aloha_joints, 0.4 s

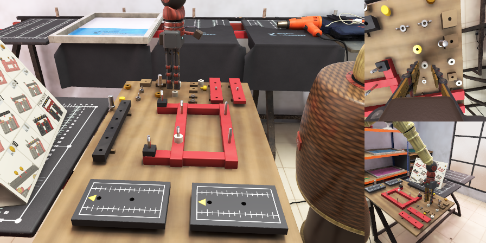R joints 21 29 30 84 1 36 -21, 600 -213 71, 0 1 -100, 0 -100 -1, 35. Torso joints 258. Camera 370 729 461, 18 -85 -50, -98 -21 -1
[0.362, 0.512, 0.531, 1.462, 0.011, 0.634, -0.367, 0.26, 0.258]

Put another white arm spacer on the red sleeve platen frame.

[0.361, 0.516, 0.535, 1.461, 0.007, 0.622, -0.363, 0.26, 0.258]
